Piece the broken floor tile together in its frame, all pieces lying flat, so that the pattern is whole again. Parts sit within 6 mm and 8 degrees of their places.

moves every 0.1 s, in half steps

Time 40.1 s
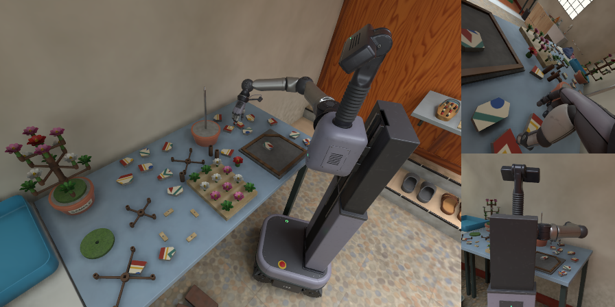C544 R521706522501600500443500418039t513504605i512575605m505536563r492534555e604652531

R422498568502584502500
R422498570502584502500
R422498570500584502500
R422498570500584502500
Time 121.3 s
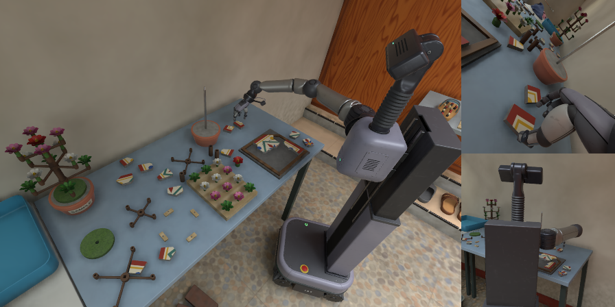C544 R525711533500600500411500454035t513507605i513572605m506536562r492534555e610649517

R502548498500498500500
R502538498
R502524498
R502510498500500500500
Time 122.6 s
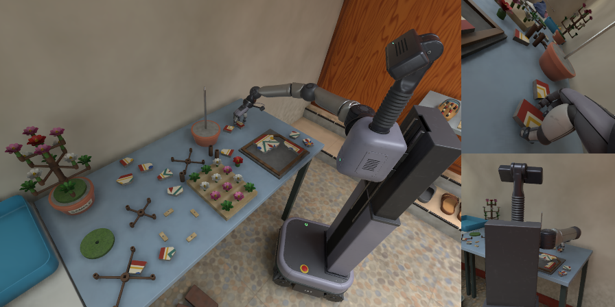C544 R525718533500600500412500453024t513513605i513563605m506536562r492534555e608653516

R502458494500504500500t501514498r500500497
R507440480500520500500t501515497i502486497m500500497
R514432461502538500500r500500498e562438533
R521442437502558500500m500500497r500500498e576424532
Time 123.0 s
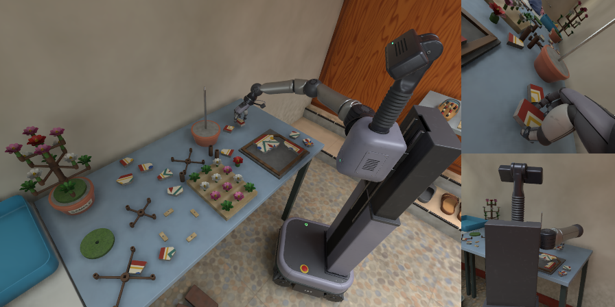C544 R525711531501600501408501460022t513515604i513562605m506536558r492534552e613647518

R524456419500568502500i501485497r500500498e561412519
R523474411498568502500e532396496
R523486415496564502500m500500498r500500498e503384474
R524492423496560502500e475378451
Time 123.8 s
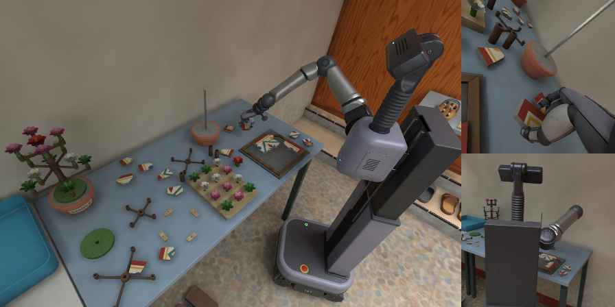C544 R532706508501600500403501523022t513515604i512562605m506537553r492535548e614616510

R526498418500570502500
R527496408500576502500r500501499
R527498404502580502500
R527502406500578502500
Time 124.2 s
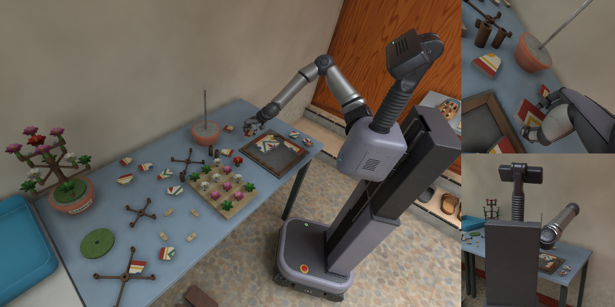C544 R536706495501600500419501558023t513515604i512562605m506537553r492536547e609614506

R527510412500574502500
R522514429500562502500
R517518449500548500500
R510514469
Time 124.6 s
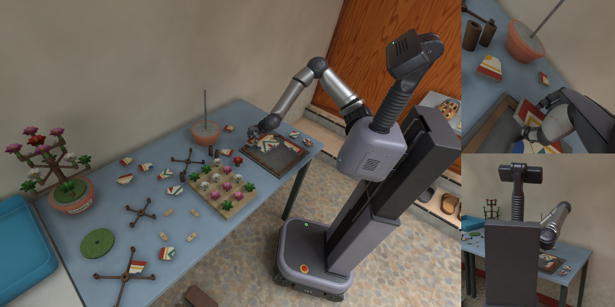C544 R539708483500600500445500583023t513515604i512562605m506537553r492536547e599614497

R505508486500514500500
R502504494
hold
hold
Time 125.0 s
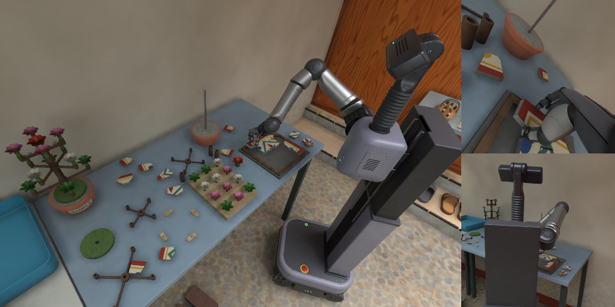C544 R540709482500600500450500586023t513515604i512562605m506537553r492536547e597615495

hold
R498504496
R494510492e490514499
R494516492
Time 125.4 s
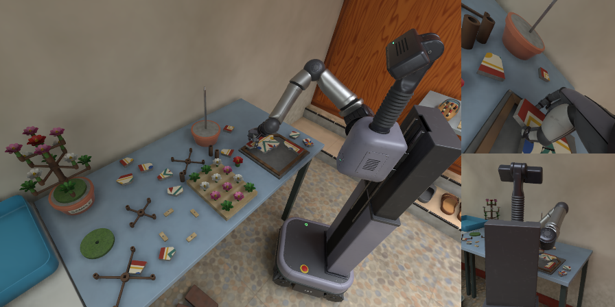C544 R539710481500600500450500586023t513515604i512562605m506537553r492536547e596615495

R496518494
R502516498
R506512502
R508510502
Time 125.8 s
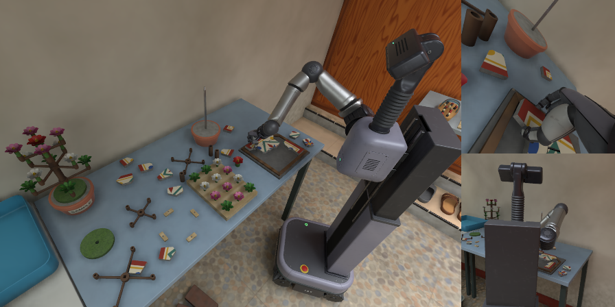C544 R539713481500600500450500586023t513515604i512562605m506537553r492536547e595617495

R506510500
R502508500
R500506500
hold
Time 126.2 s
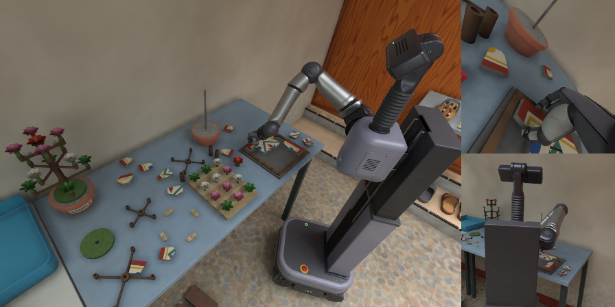C544 R539715481500600500450500586023t513514604i512562605m506537553r492536547e594618495

hold
hold
R502500498t500511499i502489498
Rt500504500i501496500
Rt500499500i500501500
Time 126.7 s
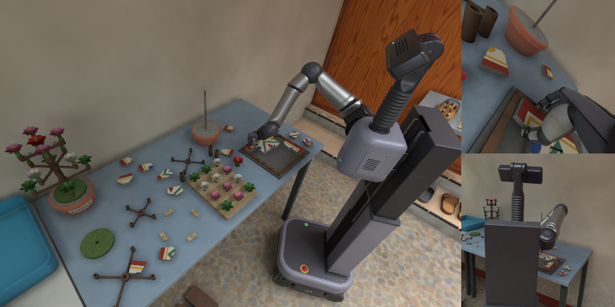C544 R540715482500600500450500586024t513514605i513562605m506537553r492536547e594618495

R500494498t500498500i499502500
R500478498t500497500i499503500
R500460498t500496500i500504500
R502434498t500489500i500512500m500499504r500499504
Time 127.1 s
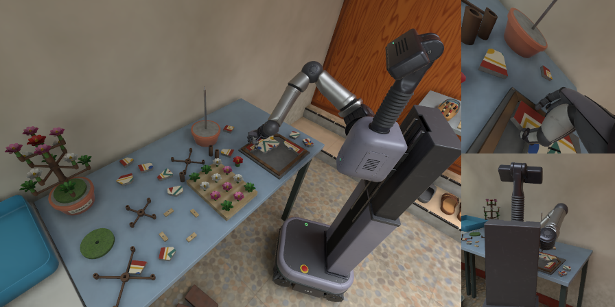C544 R539713482500600500450500586029t513510605i512566605m506537553r492536547e595617495

R502418498t500486500i500516500m500500505r500498505
R502416498m500500506r500498505e539460510
R502428498m500500505r500499504
R500452496m500500504r500500503
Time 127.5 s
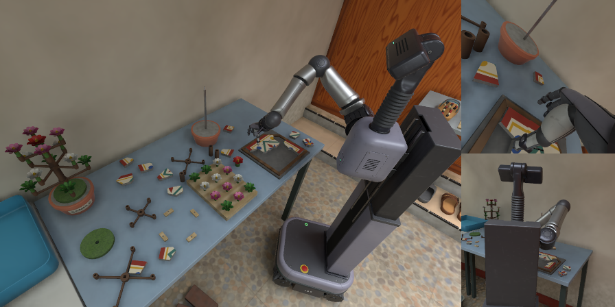C544 R539701481500600500450500586050t513497605i512581605m506537559r492533553e601611496

R500474498
hold
Rr500500501
Rm500500501
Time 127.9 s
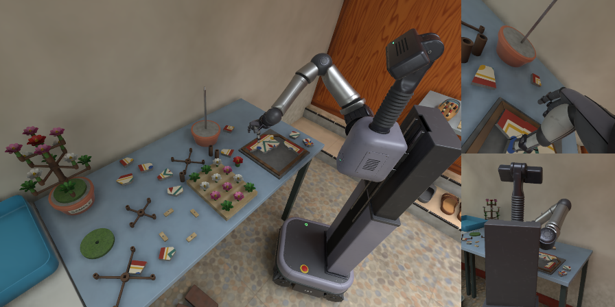C544 R539698481500600500450500586050t513496605i512582605m506537562r492534555e602609496

hold
hold
B505502505
B514506513
B526510524
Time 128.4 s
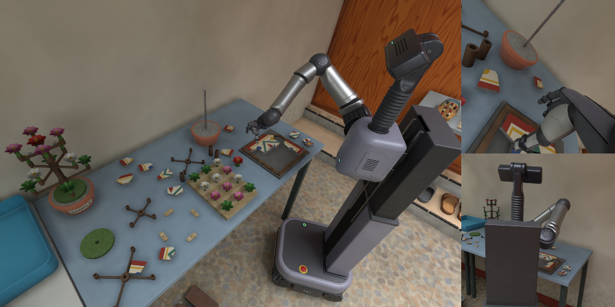C544 R535697478499600500448500585050t513496605i512582605m506537562r492534555e598609495

B536514533
B544518542
B551522548
B556525554
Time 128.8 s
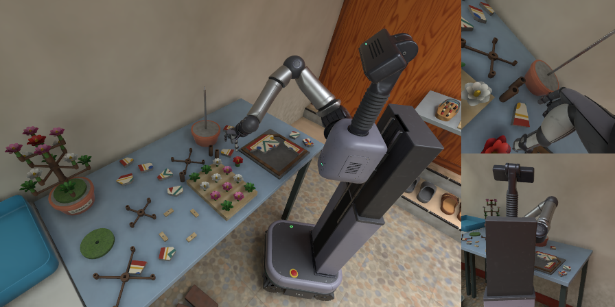C544 R507697460500600500437500578050t513496605i512582605m506537562r492534555e571609486

B560527558
B563528561
B564529562
B563528561
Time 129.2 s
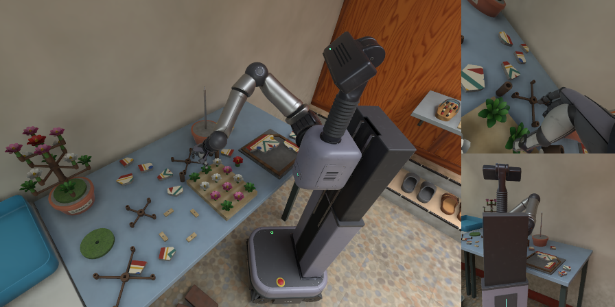C544 R472698429500600500425500566050t513496605i512582605m506537562r492534555e531609466

B559527558
B555524553
B549521547
B541517539
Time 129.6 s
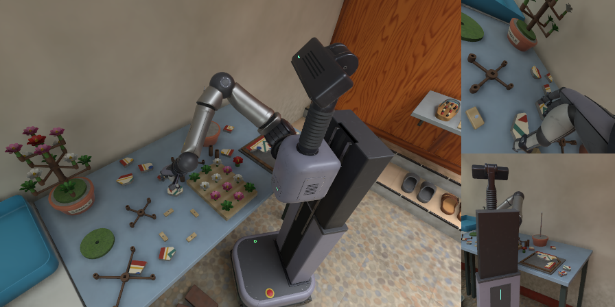C544 R447698398500600500416500554050t513496605i512582605m506537562r492534555e499609442

B532514531
B523509522
B513505512
hold
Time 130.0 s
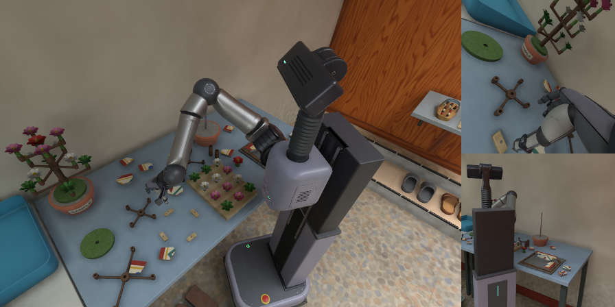C544 R439698385500600500413500549050t513496605i512582605m506537562r492534555e487609431

hold
hold
hold
hold
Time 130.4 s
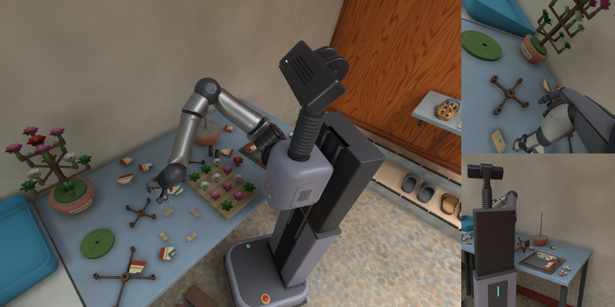C544 R440698386500600500413500549050t513496605i512582605m506537562r492534555e487609431

hold
hold
hold
R483498513500498500500
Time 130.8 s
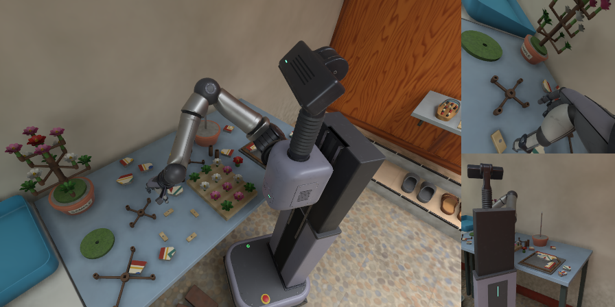C544 R440698386500600500413500549050t513496605i512582605m506537562r492534555e487609430

R462498532500494500500
R429498560500490500500
R402498584500486500500
R381498599500482500500e499536562
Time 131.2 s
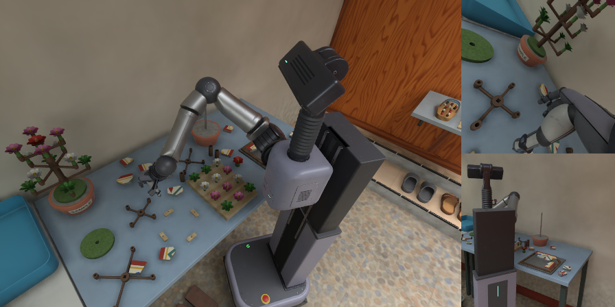C544 R429697395501600500410501544050t513496605i512582605m506537562r492534555e487611435

R370500609500480502500
R364500614502478502500
R364502616502478502500
R368510613502480502500
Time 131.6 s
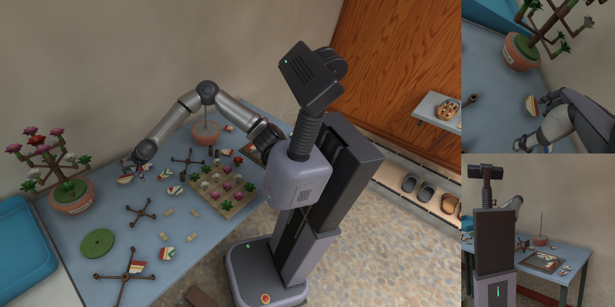C544 R408698413501600500406501534050t513496605i512582605m506537562r492534555e486618443

R377524603500482502500
R410542577e472572500
R447554547e476562495
R477544519
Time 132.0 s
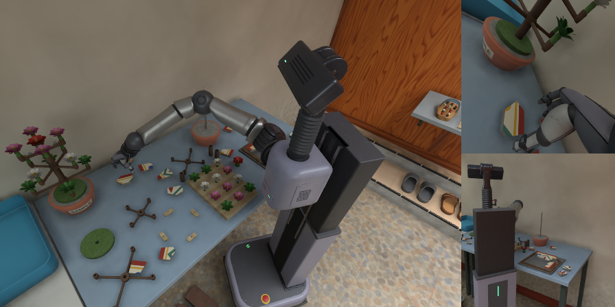C544 R394705425501600500404501528050t513496605i512582605m506537562r492534555e482629444

hold
hold
hold
hold
hold
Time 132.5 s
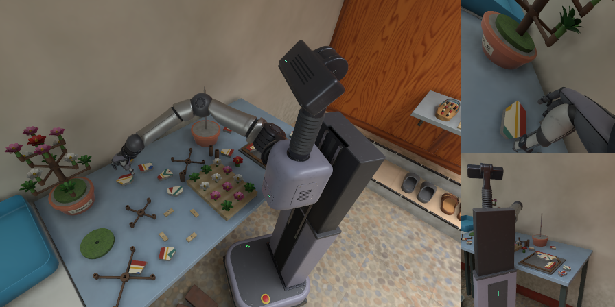C544 R393707426500600500404500528050t513496605i512582605m506537562r492534555e481631443

R502516494500498500500
R501534490
R501550486
R501554486500498500500
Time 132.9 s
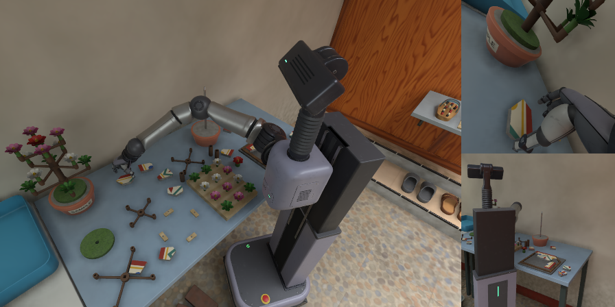C544 R393712424500600500404500527050t513496605i512582605m506537562r492534555e480633442

R503548490
R504538494
R502522498500498502500
hold
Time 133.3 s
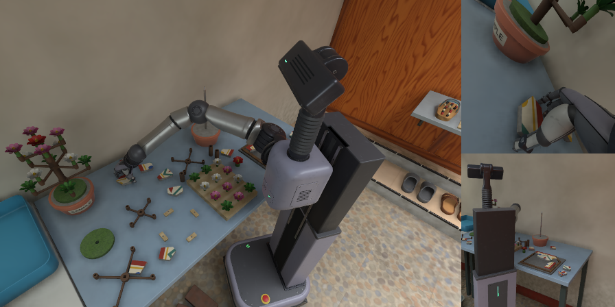C544 R393718423500600500403500526050t513496605i512582605m506537562r492534555e478636440

hold
hold
hold
Rt500508500i501492500
Rt500512500i500489500
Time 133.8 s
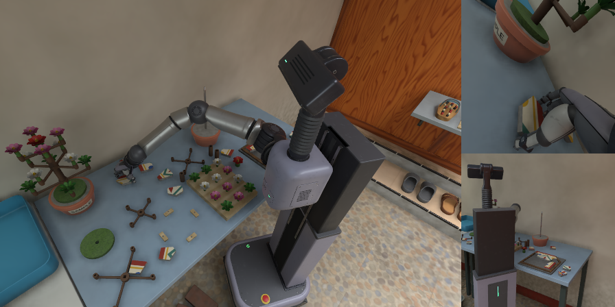C544 R393718423500600500403500526043t513501605i513577606m506537562r492534555e478637440

Rt500511500i500489500
Rt500503500i500501500
Rt500503500i501496500m500500499r500500499
R502494500t500509500i501489500m500500497r500500498
R502474500t500513500i501484500r500500497
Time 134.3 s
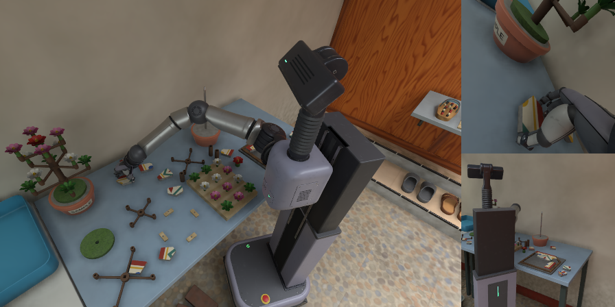C544 R393718423500600500403500526039t513504605i513574605m506537561r492534555e478637440

R508450506i501486500m500500497
R536428530500498500500t501515499i501485499m500500497r500500498e535450558
R567418558500496500500r500500498e561438595
R593412581500494500500m500500497r500500498e587438621
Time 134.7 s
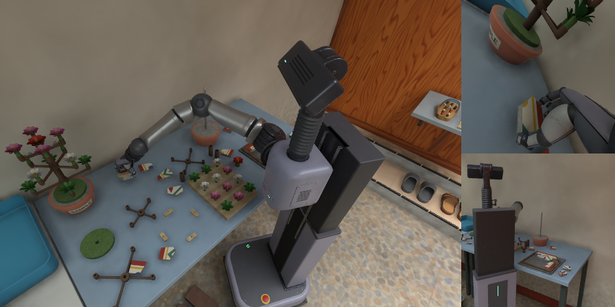C544 R397710427500600500403500525038t513504605i513573606m506537558r492534552e482630446

R601406587500494500500r500500498e605450628
R594390577500494500500e611466618
R580376562500494498500m500500498r500500498e608478600
R565386549500494498500
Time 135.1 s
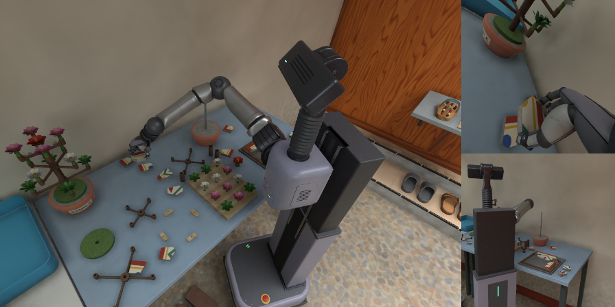C544 R411694440499600500402499522038t513504604i513573606m506537555r492534549e499623465

R552412539500494498500
R535448526m500501498r500501499
hold
hold
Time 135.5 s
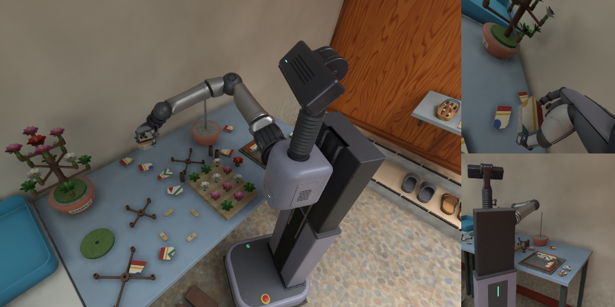C544 R418683445500600500402500520039t513504604i513573606m506538553r492534548e508624472

hold
R502496498r500501499
hold
hold
B500504494
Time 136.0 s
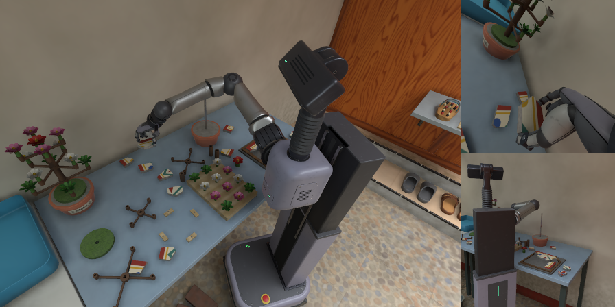C544 R418683445500600500402500520039t513504604i513573606m506538552r492536547e509624473

B499510484
B499517472
B499524461
B499531450
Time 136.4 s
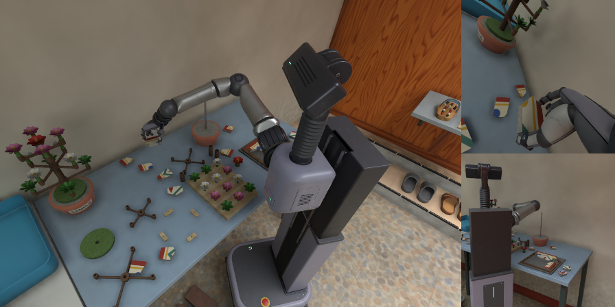C544 R425683450500600500404500527039t513504604i513573606m506538552r492536547e517624471

B499537440
B499542433
B499546427
B500548422
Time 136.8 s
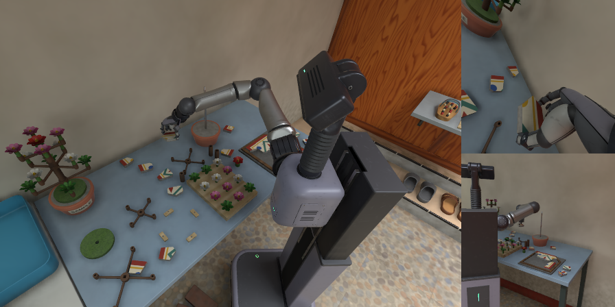C544 R444683460500600500410500544039t513504604i513573606m506538552r492536547e539624463

B500549419
B500550418
B500550419
B500548422
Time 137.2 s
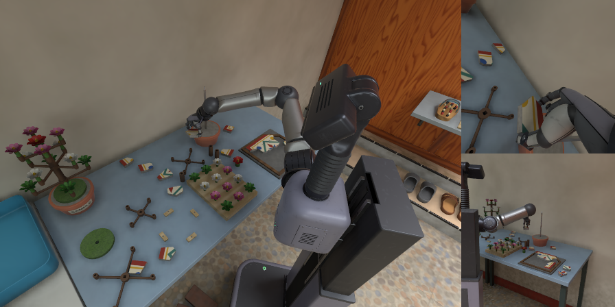C544 R471683467500600500423500564039t513504604i513573606m506538552r492536547e563624448

B500545427
Rt502516500i500486499r500501500 B499541433
B499536440
B499530450
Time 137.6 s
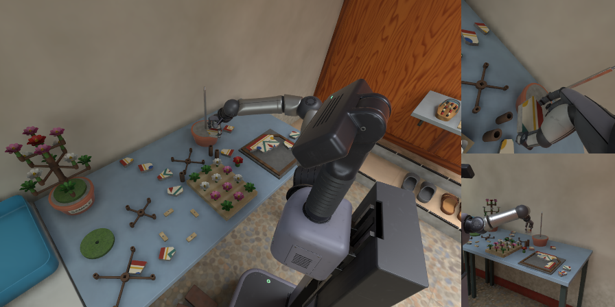C544 R493683468500600500437500578039t514504605i512573605m506538552r492536547e580624431

B499524460
B499518472
B500510483
Rt500515499
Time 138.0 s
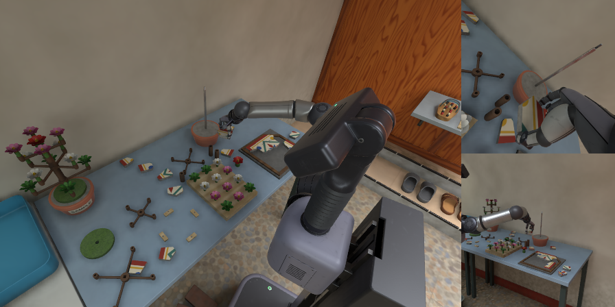C544 R503682467500600500445500583039t514504605i512573605m506538552r492536547e587624423

hold
hold
hold
hold
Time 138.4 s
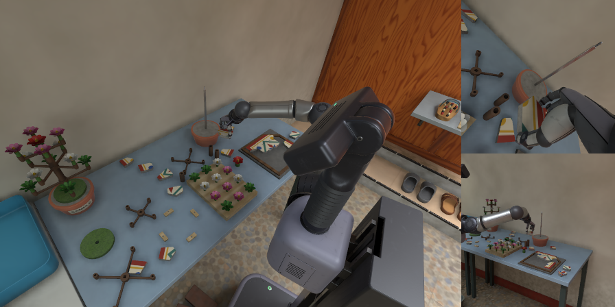C544 R504683468500600500445500583039t514504605i512573605m506538552r492536547e587624423

R513502511500508500500
R528510531500516500500t499515499
R551528553500528500500
R568548568500538500500
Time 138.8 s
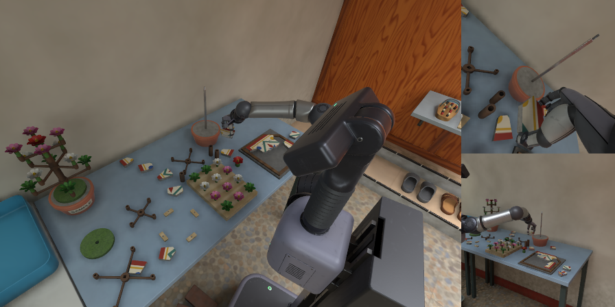C544 R507684471500600500450500587039t513504605i512573605m506538552r492536547e588625423

R582568576500548500500e514534507
R590584577500552500500e513540509
R600590577502552500500
R608586572502546500500
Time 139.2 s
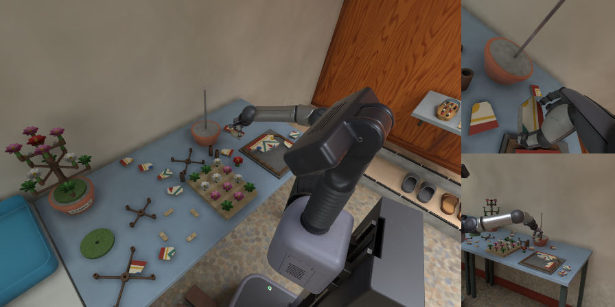C544 R520696484499600499475500597039t512504604i512573605m506538552r492536547e590630424

R603562560502532500500
R595536547502518500500e554560493
R582518536e552554491
R576512530500502498500e531504488
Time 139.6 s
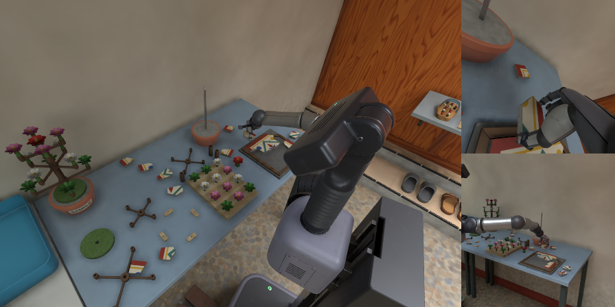C544 R536704492499600500489500599039t512504604i512573605m506538552r492536547e597639424

R590508527e501430484
R620502529e483388479
R648496530e478384473
R668496525e482408473
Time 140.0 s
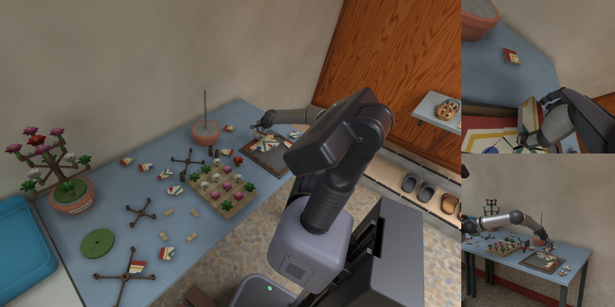C544 R552706497500600499488501599039t512504604i512573605m506538552r492536547e596627421

R655502517e489442481
R625510509e497470488
R582514503502502500500e500492496
R546512499e500500500
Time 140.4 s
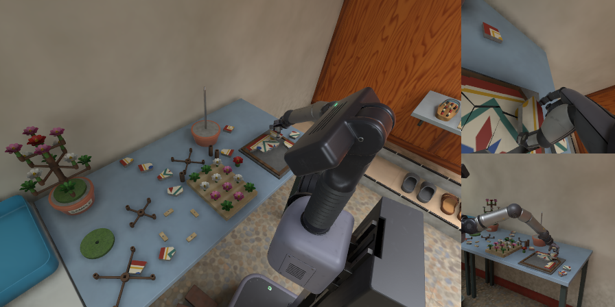C544 R573708499499600500488500599039t512504604i512573605m506538552r492536547e595619418

Re494500502
R506504498
hold
hold
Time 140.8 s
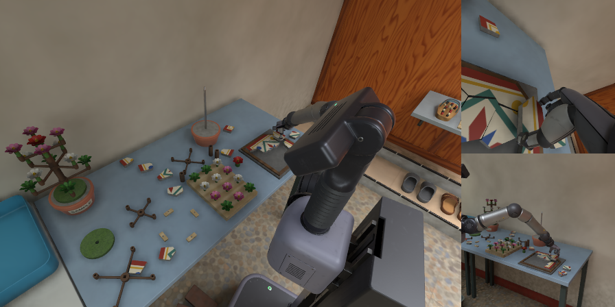C544 R576709499500600500489500599039t512504604i512573605m506538552r492536547e594619419

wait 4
R498498498
hold
hold
hold
R504502500500502500500
R510508503
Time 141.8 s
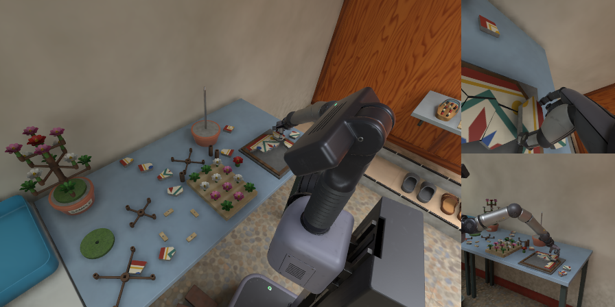C544 R576709499500600500489500599039t512504604i512573605m506538552r492536547e594619419

R514510505500504498500e494510506
R514510505e492510506
R508510504e488508507
R502512500e488508507
